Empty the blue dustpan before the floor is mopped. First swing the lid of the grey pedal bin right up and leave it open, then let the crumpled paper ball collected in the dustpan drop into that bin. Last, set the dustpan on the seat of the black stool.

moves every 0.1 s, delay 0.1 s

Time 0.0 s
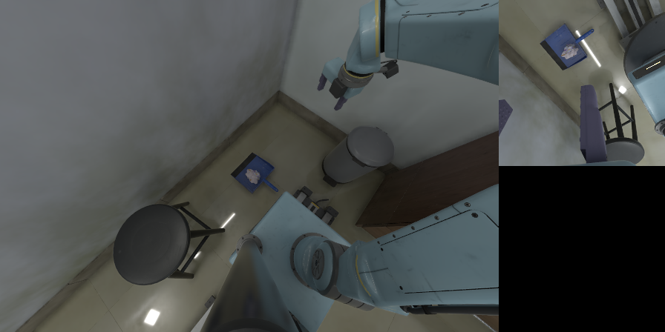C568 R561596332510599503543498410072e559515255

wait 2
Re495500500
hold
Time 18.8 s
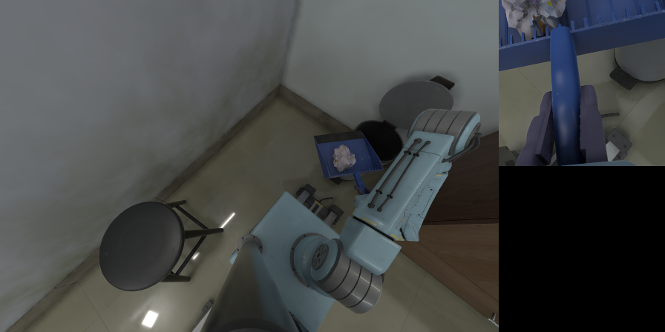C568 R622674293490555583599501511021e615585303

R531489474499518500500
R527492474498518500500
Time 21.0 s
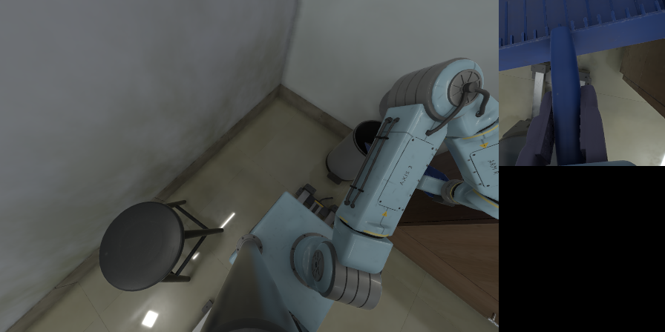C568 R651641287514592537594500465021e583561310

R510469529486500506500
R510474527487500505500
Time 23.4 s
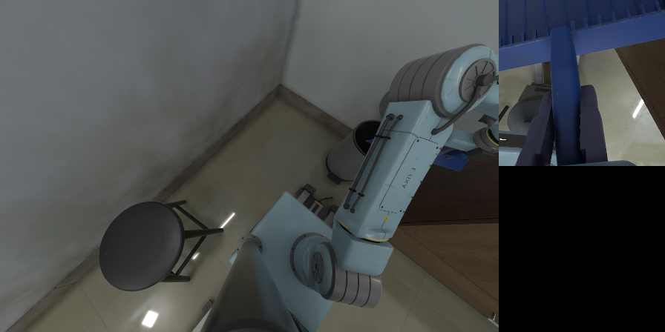C569 R658624305502600503593499464021e578553305

Re508481480
R496498501502498500500e503480480
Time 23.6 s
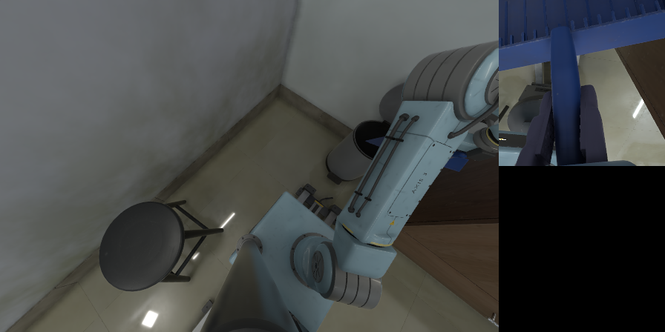C568 R658624305502600503593499464021e580548301

R485496504504495499500e492478481
R472494506506492498500e480476483
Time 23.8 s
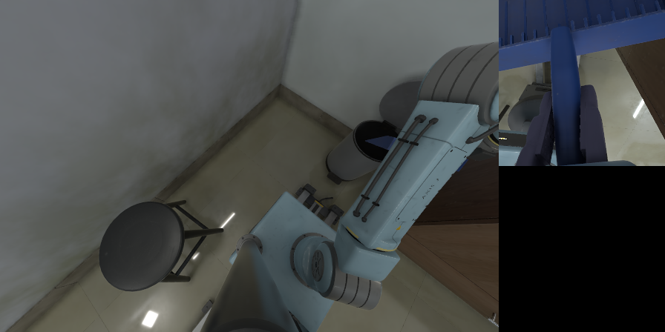C568 R657624306502600503594500465021e581544297

R460492509508489498500e470473481
R452491510510486498500e465471475
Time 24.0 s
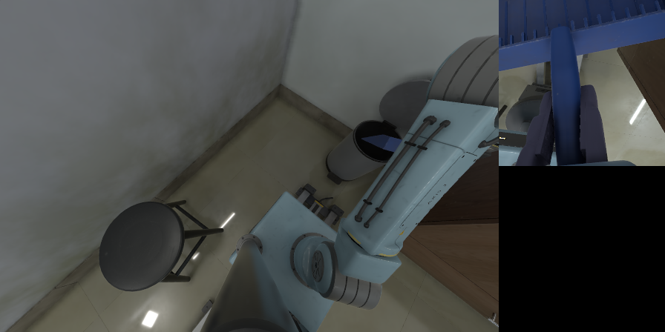C568 R652623307503600507596500471021e576539294

R448490510511485498500e467471469
R445490511511484499500e469471463
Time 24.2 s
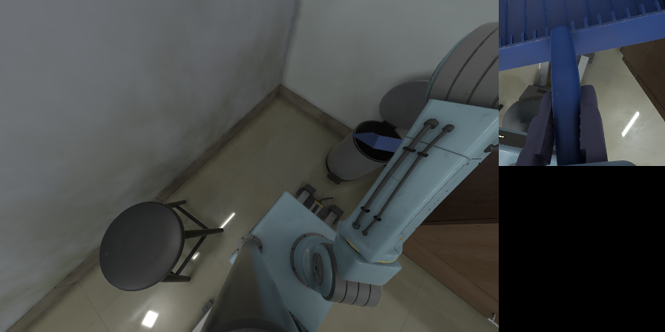C568 R642621309503599515598500481021e569533289

R445490510510484500500e475473461
R444490510511484500500e480476458
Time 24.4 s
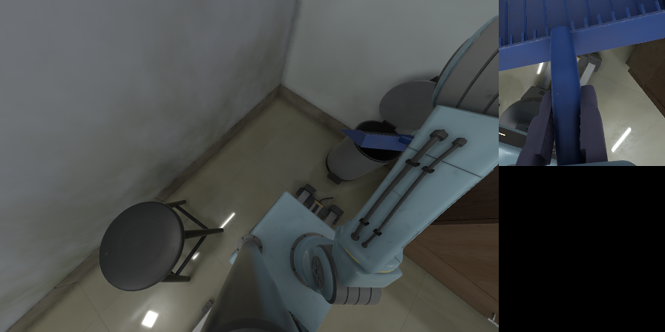C568 R630619312502597523600499493021e562527281

R444490510511484501500e485479457
R445491509511484502500e491482458
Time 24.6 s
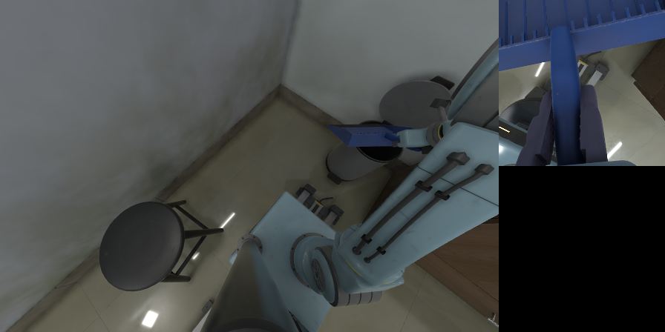C568 R620617313500596529600499502021e557521272

R442491508511484503500e495484458
R442491508511484503500e498487460
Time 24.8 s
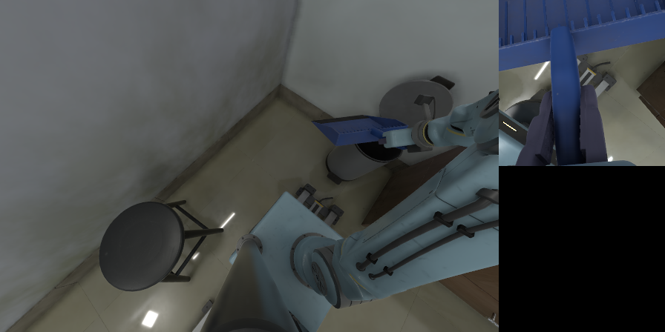C568 R606615316494592538599499517021e554517263

R442491507510483503500e501491464
R444491506510484504500e503493470
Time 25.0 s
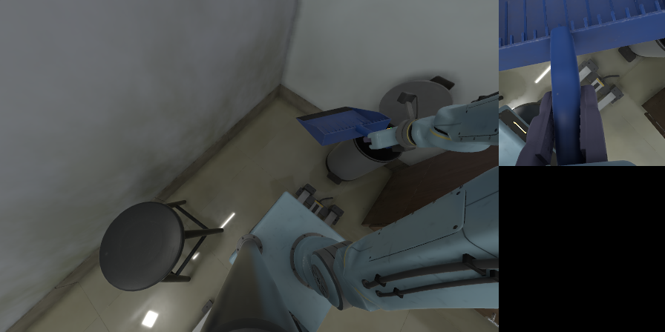C568 R593614318487589544596499529021e553515254

R444492505509484505500e503496477
R442492505509483505500
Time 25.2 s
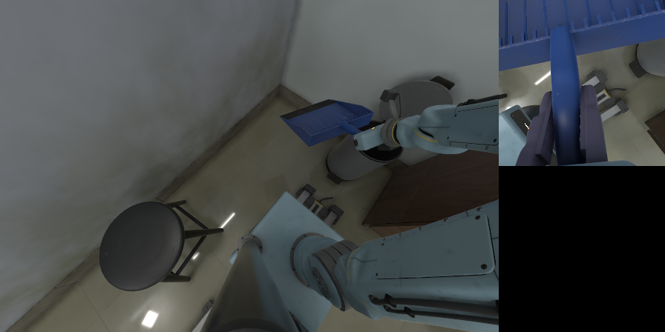C568 R580612319480586548592499540021e554513248

R442493504509483506500
R441493503509483506500
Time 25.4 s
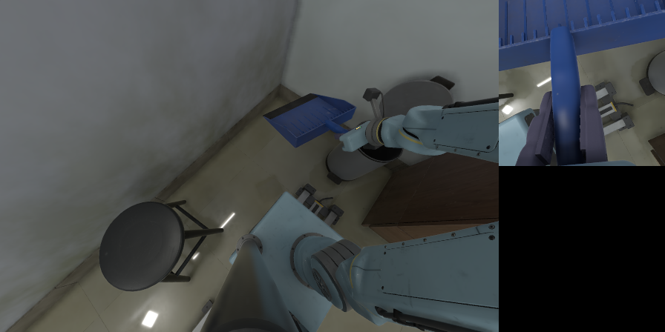C568 R571611320473583549587499549021e554512243

R441494502508483506500
R442495500507484507500
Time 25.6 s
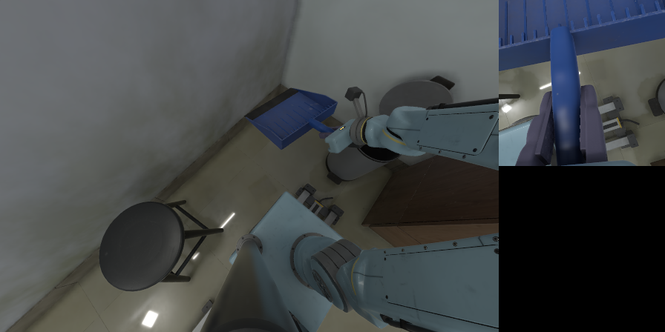C568 R555609321461577550578499562021e553512241

R441495498506483507500
R442496496505483507500
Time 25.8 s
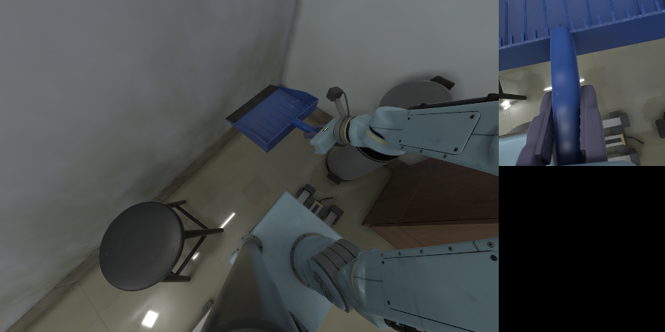C568 R542608321452573549570499571021e552512242

R443498495505483507500
R443500493504483507500
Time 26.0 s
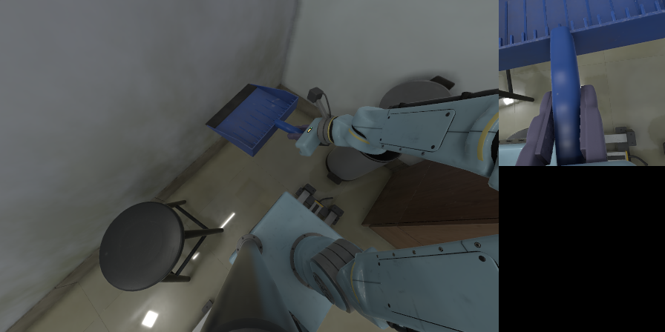C568 R529607320442569544560499580021e550512243

R443502489503483507500
R445504486503483506500
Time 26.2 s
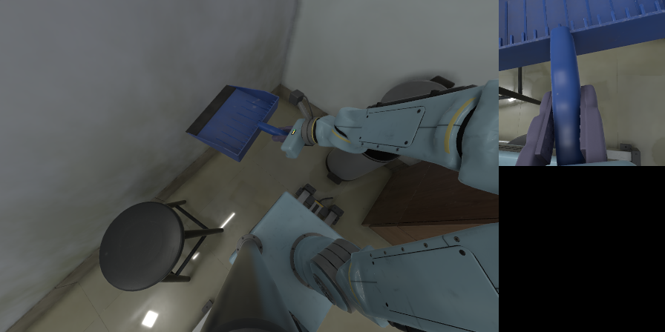C568 R517607318434565538549499587021e547513245

R446508482502483504500
R449510478501484503500e476506513
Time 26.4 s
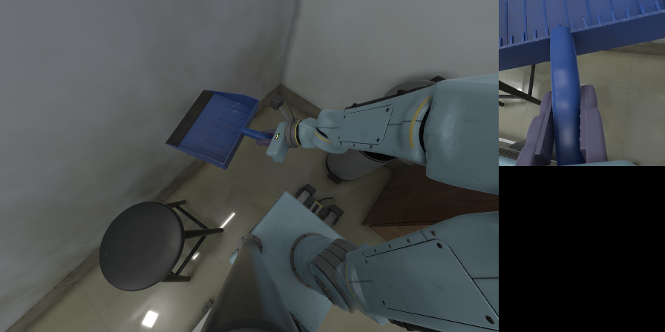C568 R505608315427561530538499593021e544513248

R452513473500485503500e475507511
R454515470500485502500e476507510
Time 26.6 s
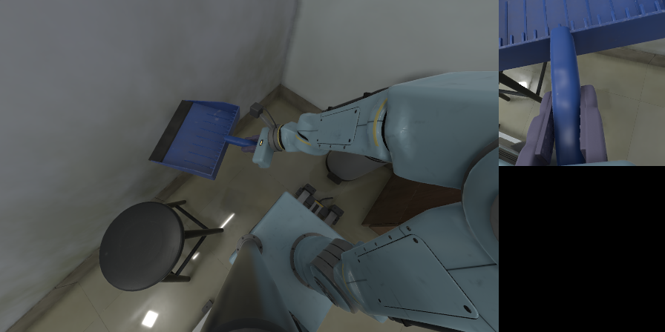C568 R496610312424560524529499596021e539515251

R455516468500484501500e476508509
R457516467500485500500e475508508
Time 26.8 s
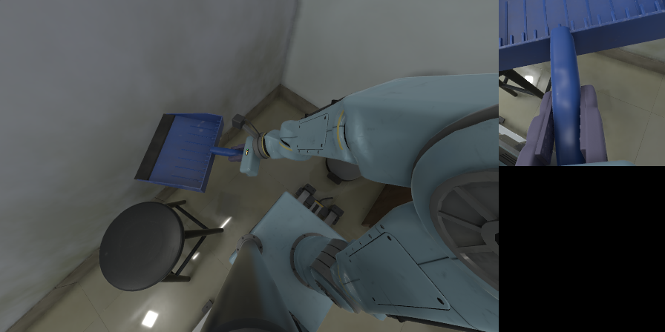C568 R483614304421559513515499599021e534516253

R460518464500486500500e473510506
R462519462500486501500
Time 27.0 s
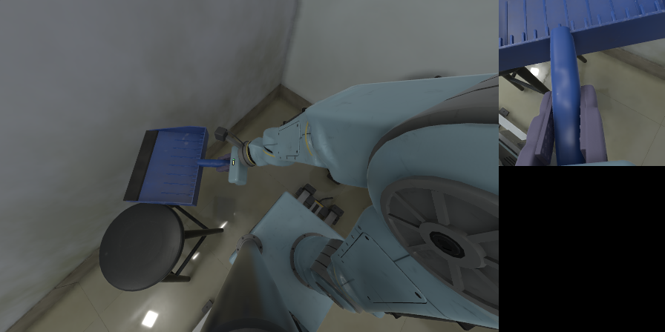C568 R474618297420560504504499600021e528518254

R464521462499487501500
R465522462499487500500
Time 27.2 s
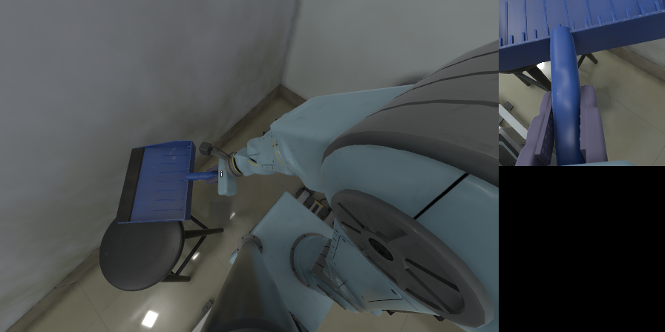C568 R465622288420560495493499600021e522520255

R465522463500487500500
R464524464500487501500
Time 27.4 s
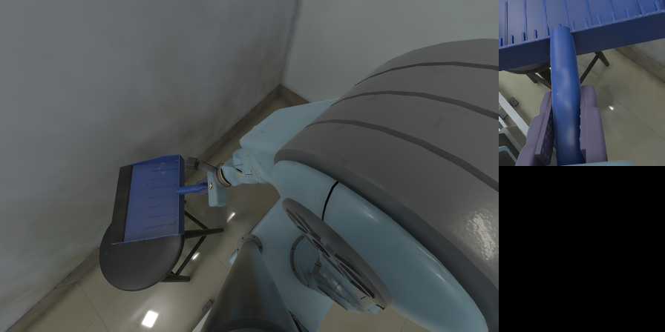C568 R457627280422561487484499599021e516522256

R465526467500488501500
R465528469500488500500e467524511
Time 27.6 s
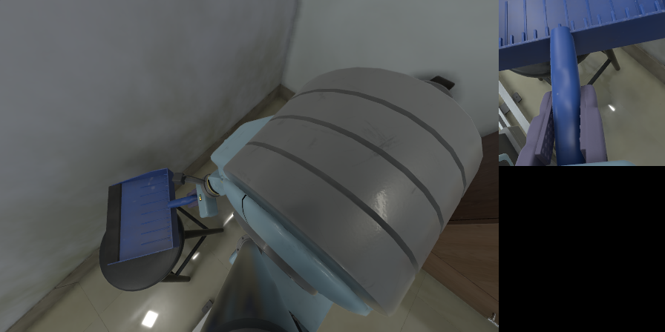C568 R449633272423561480474499597021e508526257

R467528474500489500500e470525514
R472526481499490500500e474525514
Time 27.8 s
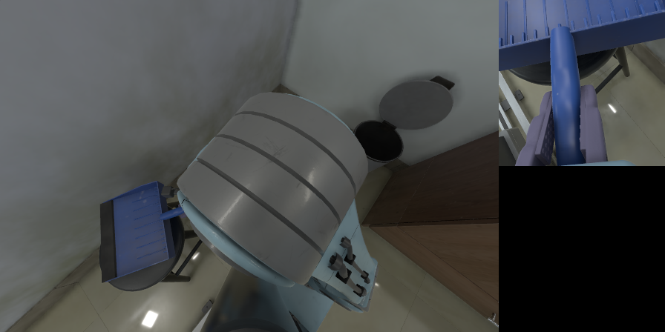C568 R442639265426562473465499594021e501531259

R480521488499493500500e481521512
R488514495500496501500
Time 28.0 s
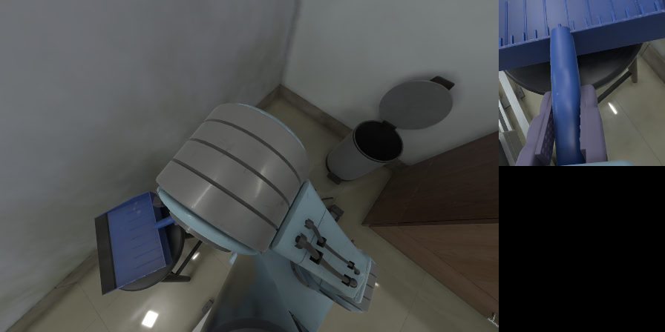C568 R435645261429562468458499591021e495536261

R495505499
hold
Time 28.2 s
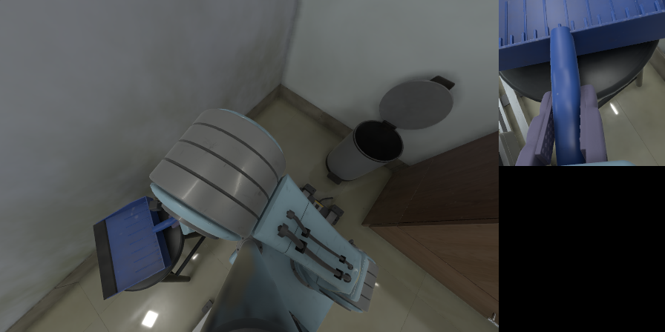C568 R432648259430563465455499589021e492539263

R500499500499500501500
R500499500498500501500
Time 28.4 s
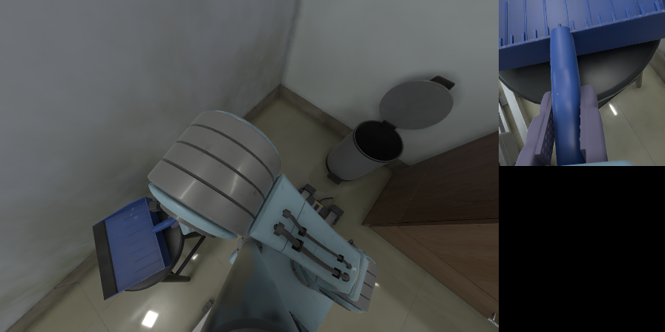C568 R432649259430563465455499589021e492540263

hold
hold
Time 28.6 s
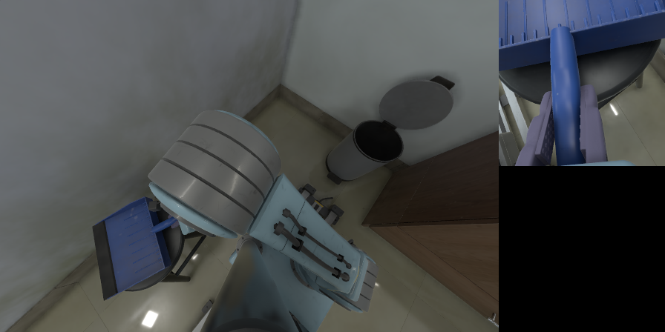C568 R432649259430562465455500589021e492540263

R500500500499500502500
R500502500
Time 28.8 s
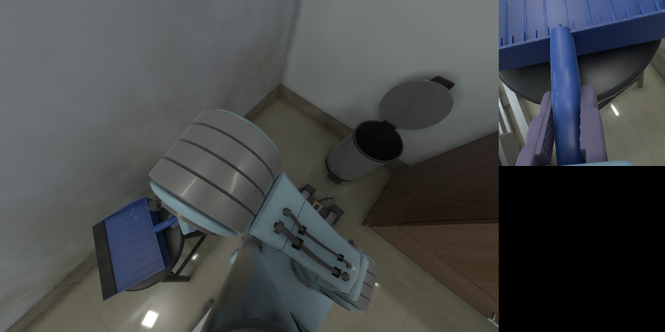C568 R432649259430562465455500589021e492540264

R500504500
R500505500
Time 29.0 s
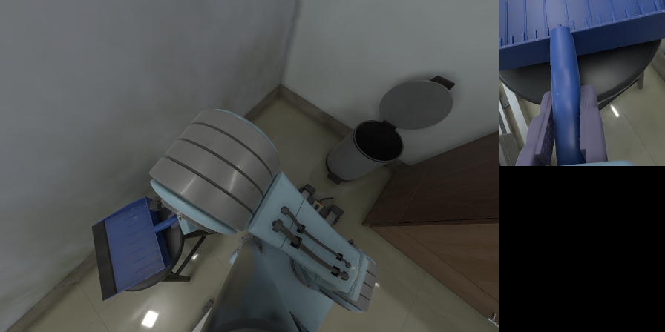C568 R432649259430561464455500589021e491541264

R500505500
R500505500
